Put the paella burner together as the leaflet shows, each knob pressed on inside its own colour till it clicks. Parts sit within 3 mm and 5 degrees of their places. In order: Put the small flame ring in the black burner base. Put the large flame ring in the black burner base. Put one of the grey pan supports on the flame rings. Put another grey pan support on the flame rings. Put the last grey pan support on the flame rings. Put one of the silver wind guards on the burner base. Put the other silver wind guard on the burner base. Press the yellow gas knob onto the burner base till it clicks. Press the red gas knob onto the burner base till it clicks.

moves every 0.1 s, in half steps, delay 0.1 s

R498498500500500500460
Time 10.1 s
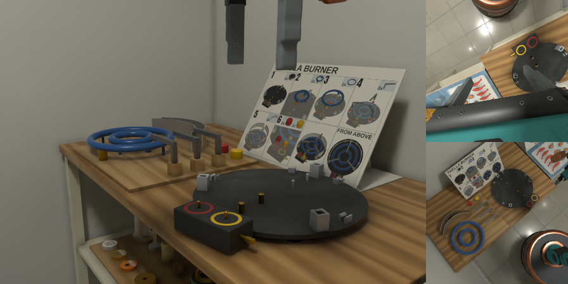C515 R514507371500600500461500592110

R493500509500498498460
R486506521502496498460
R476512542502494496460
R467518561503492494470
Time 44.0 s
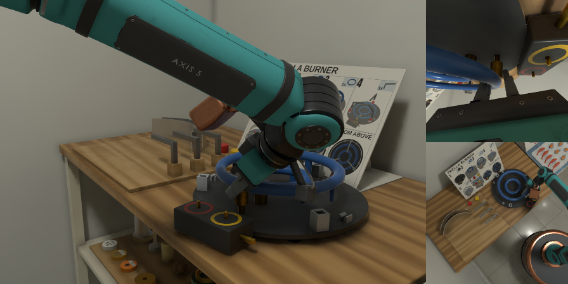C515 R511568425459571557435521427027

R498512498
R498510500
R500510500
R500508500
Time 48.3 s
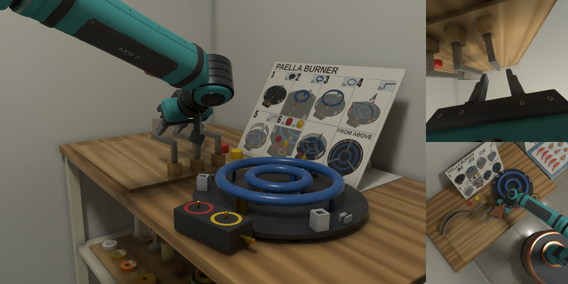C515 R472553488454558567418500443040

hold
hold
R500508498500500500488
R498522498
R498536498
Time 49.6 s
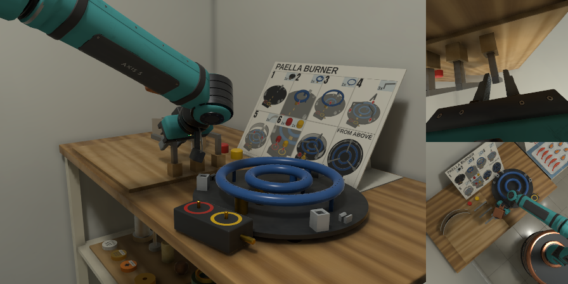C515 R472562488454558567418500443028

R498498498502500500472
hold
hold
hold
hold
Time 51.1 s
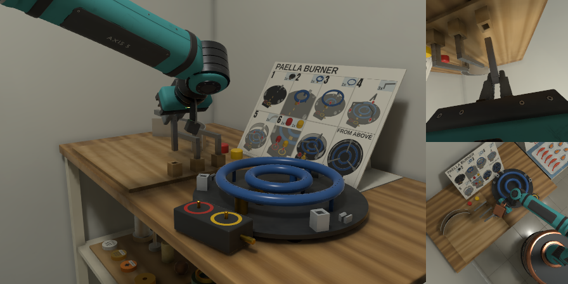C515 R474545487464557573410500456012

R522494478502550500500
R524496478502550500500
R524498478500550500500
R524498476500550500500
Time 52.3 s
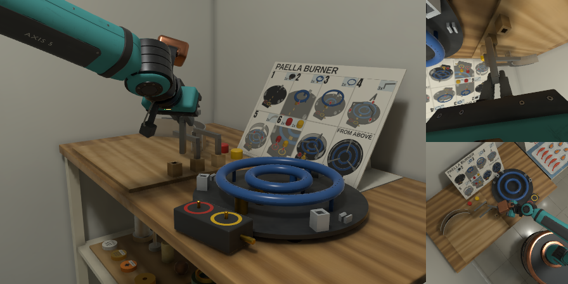C515 R485545477526557578405499532012

R520496474502546498500
R516496478502540498500
R514494481502534498500
R511496483500528498500
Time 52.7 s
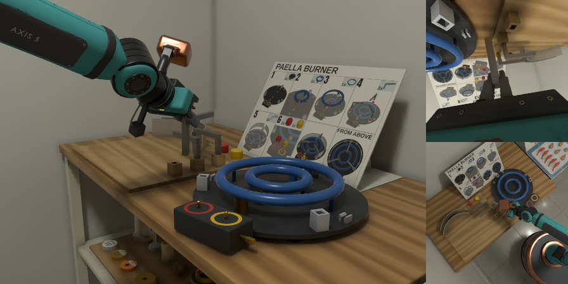C515 R489545473546557568417500556012

R511496485500524500500
R509496487502522500500
R507496487502522500500
R507498485502522500500
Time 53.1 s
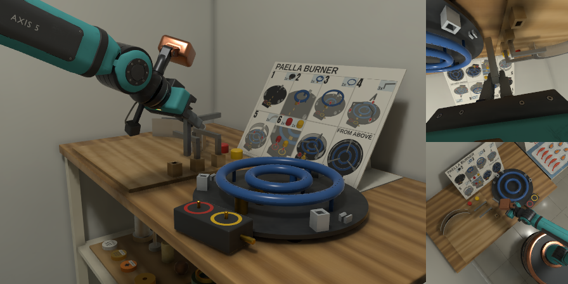C515 R491545471554557562425499566012

R509496485500522498500
R511496483500524498500
R510496481500528498500
R514496477502534500500
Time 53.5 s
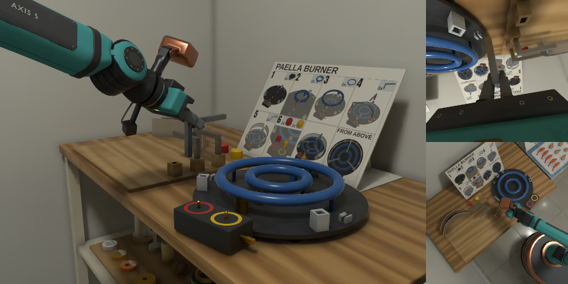C515 R492545468562557554434500575012

R516496472502542500500
R519494470502546498500
R519494470500548498500
R519494468500550498500
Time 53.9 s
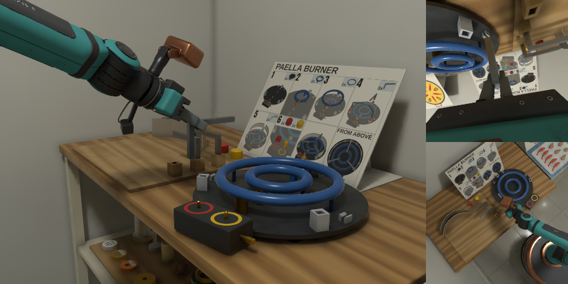C515 R494545465571557541450499587012

R517494466500550498500
R517494464500552498500
R515494465500552498500
R515496467500552498500
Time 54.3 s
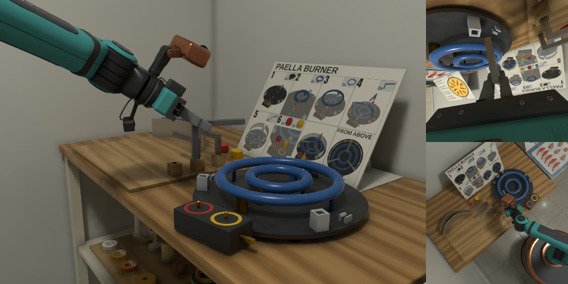C515 R497545460580556521475500597012

R515498467500550500500
R513496467500548500500
R511498467500548500500
R509504469500542500500
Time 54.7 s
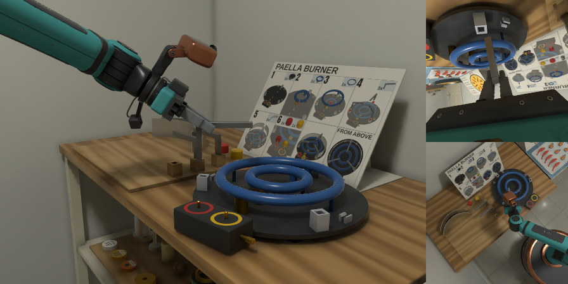C515 R500545455583556499502499600012

R508512475498536500500
R504524482498524500500
R501528488498514500500
R499522492
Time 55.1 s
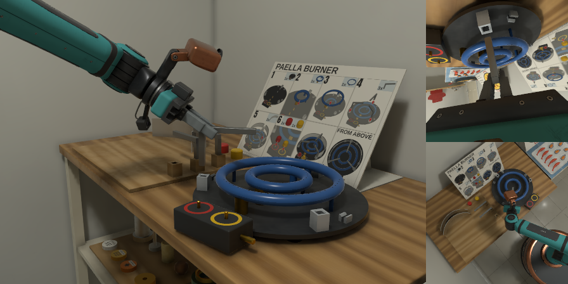C515 R501547451581556483520499598012

R500512496
hold
hold
hold
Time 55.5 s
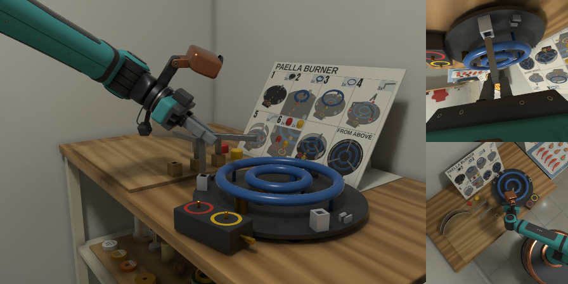C515 R502550451581556482522500598012

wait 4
R498500496
R498504496
R498508498
R500510498
R500512498500502498500
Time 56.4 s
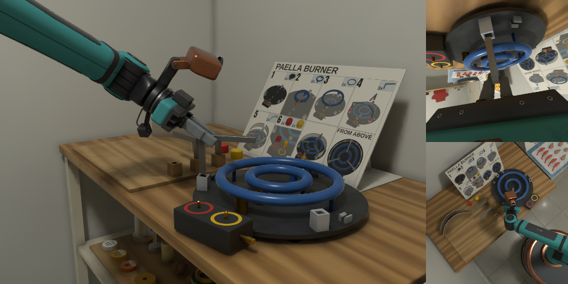C515 R501551451581556482522500598012

R500512498
R500512498
R500512498
R500512498
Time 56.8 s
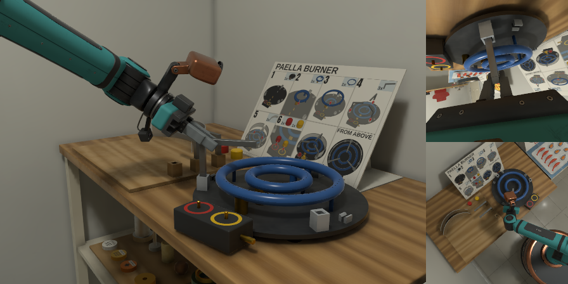C515 R502553451581555481523500597012

R500512498
R498512498
R498514498
R498512498
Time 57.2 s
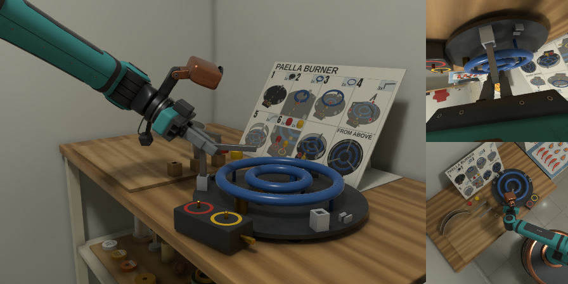C515 R502556451581556481523500597012

R500512498
R500512498
R500512496
R498508496
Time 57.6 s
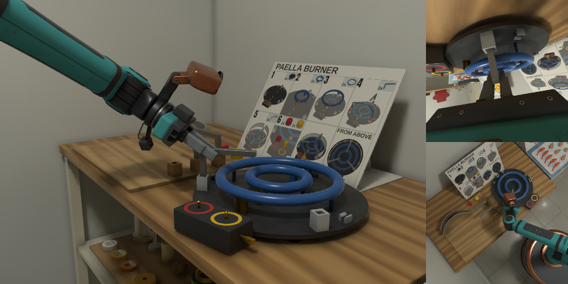C515 R502559451581556481523500597012

hold
R498498498
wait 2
R500496498
hold
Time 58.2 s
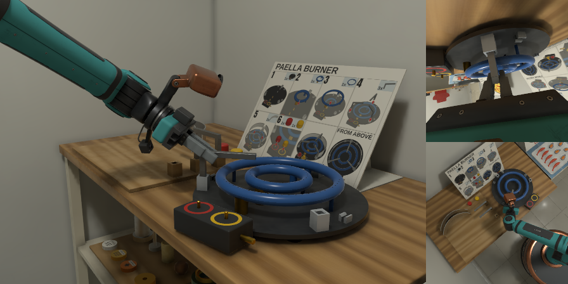C515 R502560451581556481523500597012

hold
hold
R498498498500500500516
hold
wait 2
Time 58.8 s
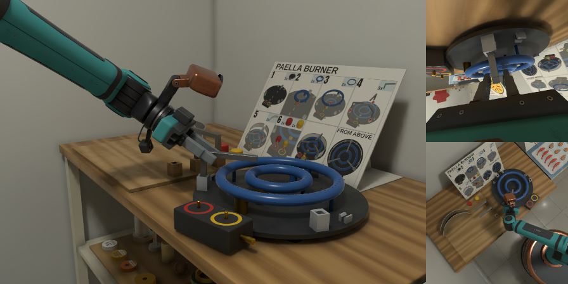C515 R502560451581556481523500597028

R500494498
R500480498
R500464498
R498442500
R497432508502506500500
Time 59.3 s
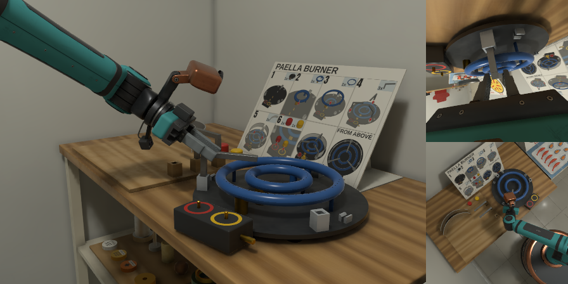C515 R502555451581556481523500597028

R489446531502518500500
R483466554500530498500
R479488574500540498500
R475494583498546498500
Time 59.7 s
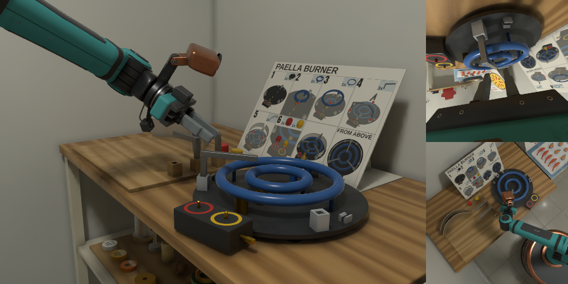C515 R500549456579556473532499595028

R474496587500548500500
R472496587498548500500
R470498587498548500500
R470498587498548498500
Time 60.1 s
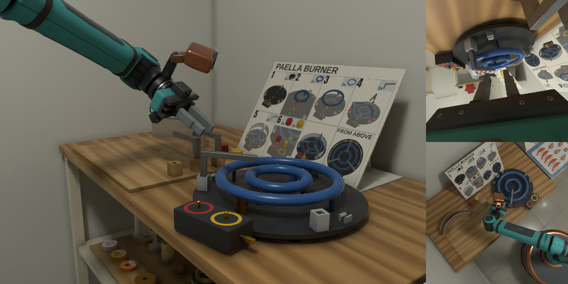C515 R496549470569555454555500583028

R471498585500548498500
R473498579500544498500
R476502570500538500500
R479508556498532500500
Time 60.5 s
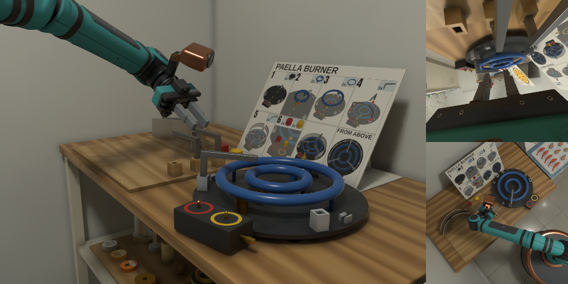C515 R492549485555555437576499565028

R485518537498522500500
R492524519
R497520506
R498510500500502500500
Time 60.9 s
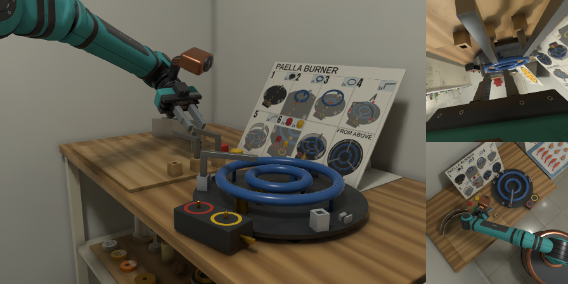C515 R490552490548554431582500557028

hold
hold
hold
R500498498
R500508498
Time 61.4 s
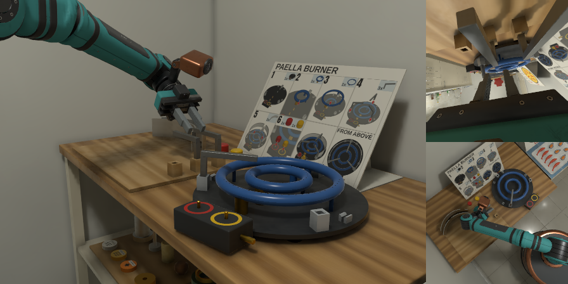C515 R490553490548554431582500557028

R500520498
R502532498
R502540498
R500538498
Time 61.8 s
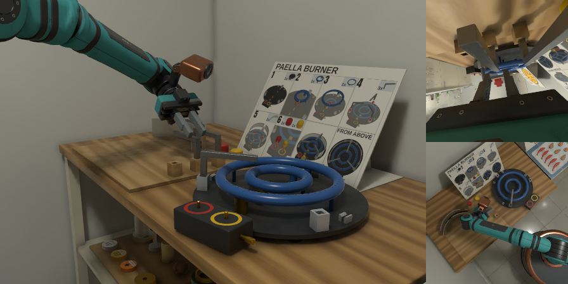C515 R490557491548554431582500557028

R500532496
hold
R500508498
hold
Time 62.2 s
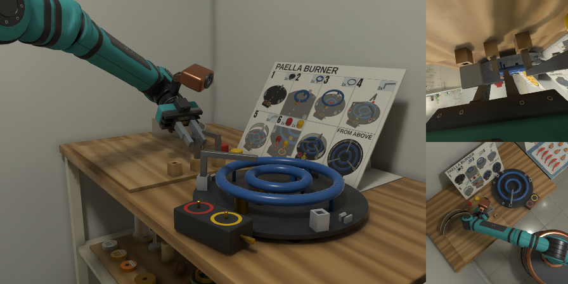C515 R490562490548554431582500557028

hold
hold
hold
R498496496500500500472
hold
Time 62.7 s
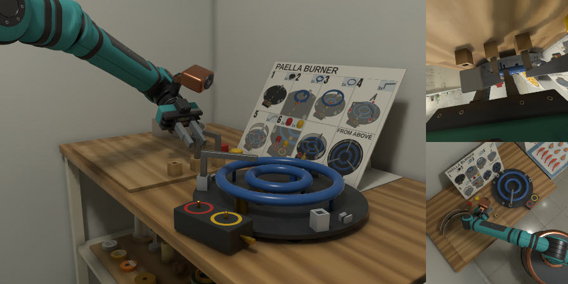C515 R490562491548554431582500557028

hold
hold
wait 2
R500480498
R498462498
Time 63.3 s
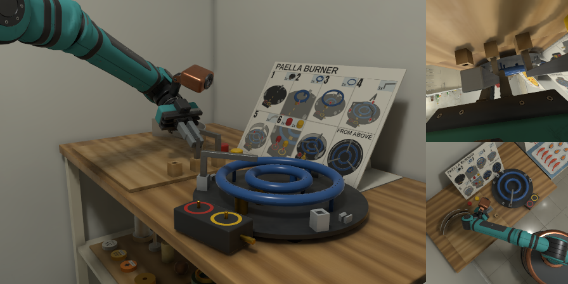C515 R490562490548554431582500557012

R498434498
R500416498
R510402495502492500500
R523400492502484500500
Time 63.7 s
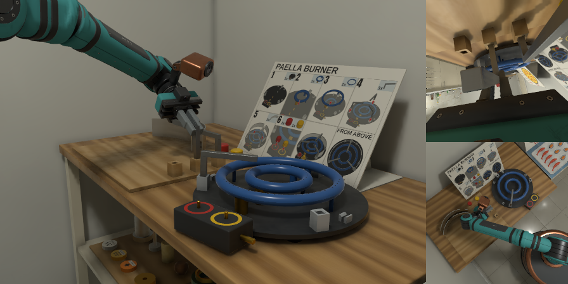C515 R490551490548554431582500558012

R543424486500472500500
R559454483500462500500
R569480482500454500500
R573492481500450500500
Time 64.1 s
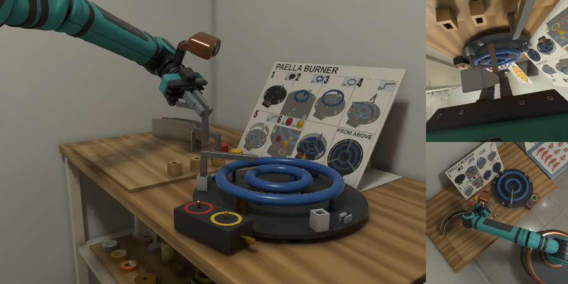C515 R499542488559555441570500571012

R573496481502448500500
R573498481502448500500
R573498481502448500500
R571496482502448500500
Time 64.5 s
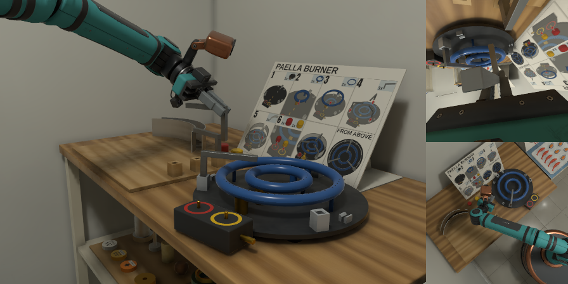C515 R509542486571555457551501586012

R571496484502448500500
R569496484502448500500
R569498484502448500500
R569498482502448500500
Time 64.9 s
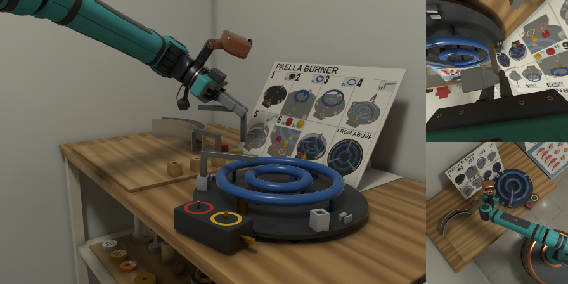C515 R520542484580555478526500597012

R567498482502448500500
R567496482502450500500
R565496482502450500500
R565498482502450500500
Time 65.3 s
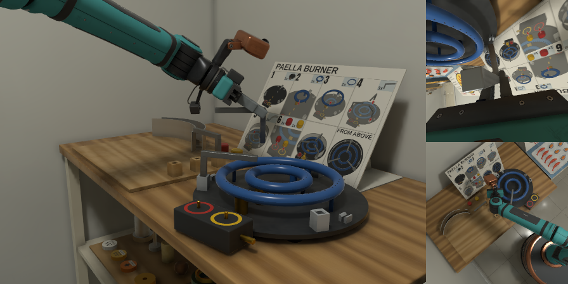C515 R533542481583555504496500600012

R563498482500448500500
R563498482500448500500
R561498482500450500500
R557496483502452500500
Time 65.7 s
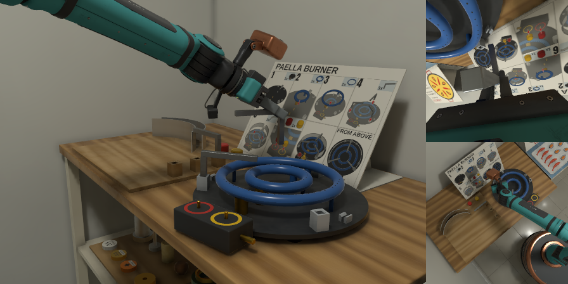C515 R543542478579556526468501595012

R551494483502458500500
R543494486502464500500
R537494487502472500500
R531496489502476500500
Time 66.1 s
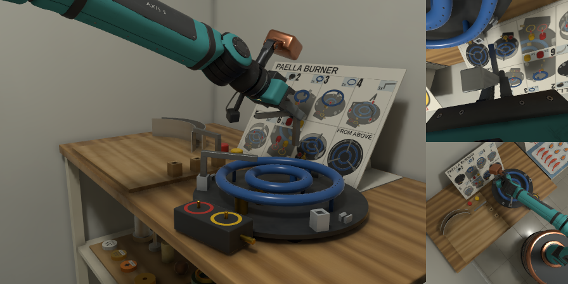C515 R550542477572556541451500587012

R527496490500478500500
R525496492500478498500
R525496490500480500500
R525496490500480500500
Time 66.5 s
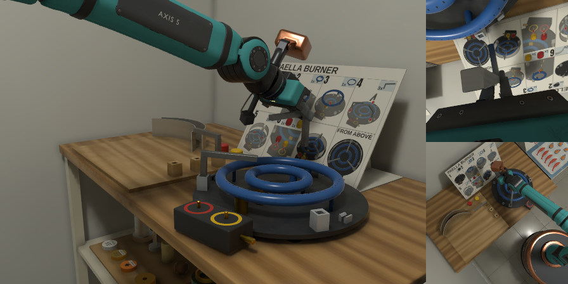C515 R555542475566556550439500580012

R525498490500478500500
R525500490500476500500
R523514492502478498500
R520526494502482500500
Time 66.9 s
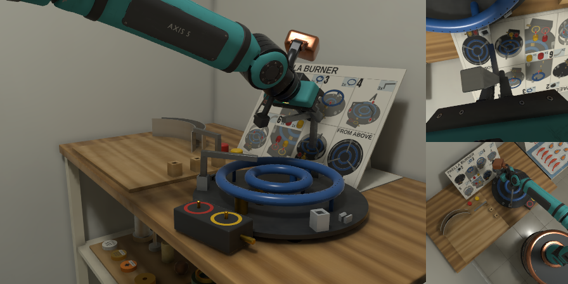C515 R559543474560556557431500573012

R514538497
R508538497500494500500
R502526496
hold
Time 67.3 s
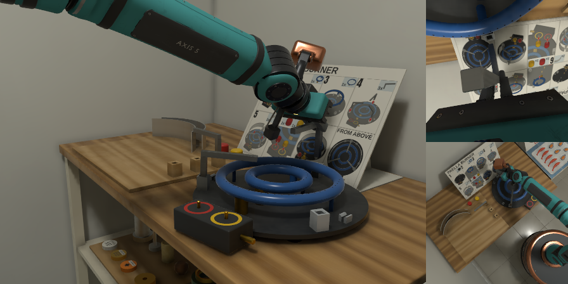C515 R561548474557556561427500568012

hold
R498498498
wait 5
R498498498
R498504498
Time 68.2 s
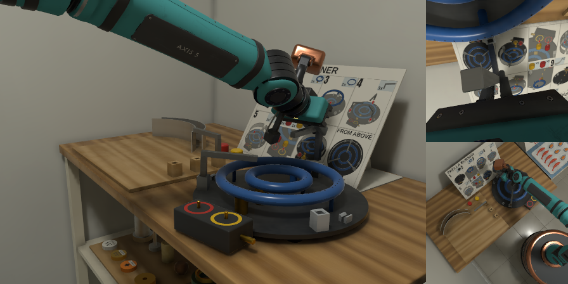C515 R561550473556556561427500568012

R498508498
R498512500
R498512500
R498512500
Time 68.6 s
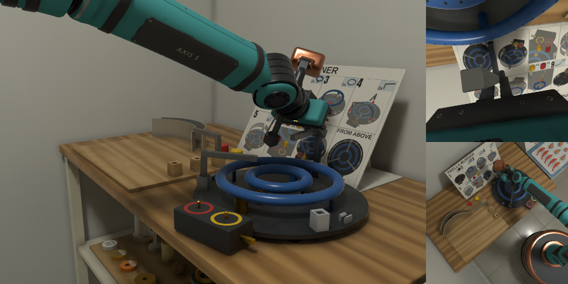C515 R561552473556556561427500568012

R498512498
R500512498
R498514498
R498514500
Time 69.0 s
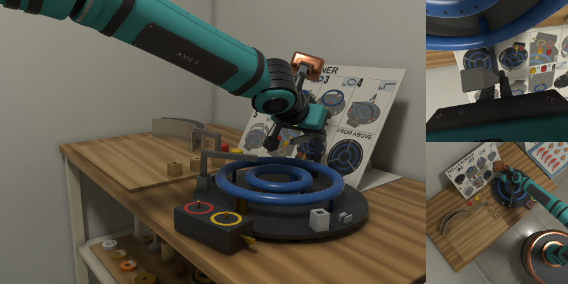C515 R561554474557556561427500568012

R498512498
R498512498
R498512498
R498512498
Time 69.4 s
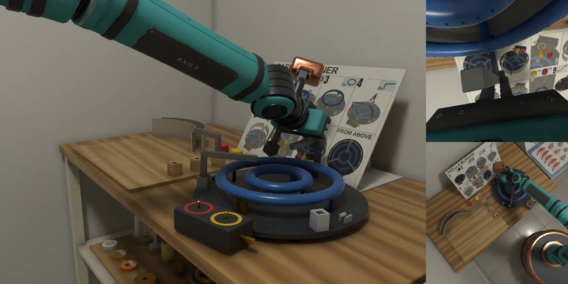C515 R561557474557556561427500568012

R498512498
R498512498
R500510498
hold
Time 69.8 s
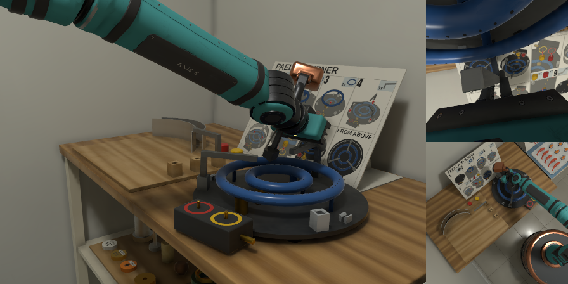C515 R561559474557556561427500568012

hold
R498500498
hold
hold
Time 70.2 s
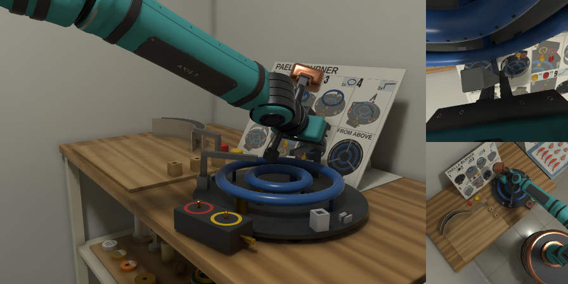C515 R561560474557556561427500568012

R500496498
hold
hold
hold
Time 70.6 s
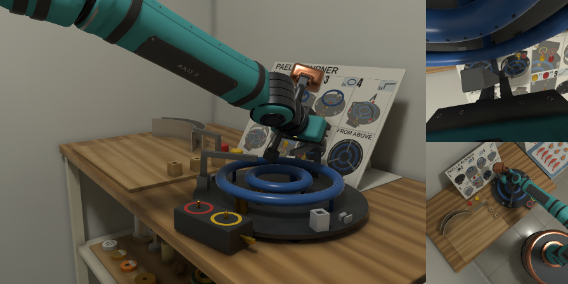C515 R561560474556556561427500568012

R498498498500500500516
hold
hold
hold
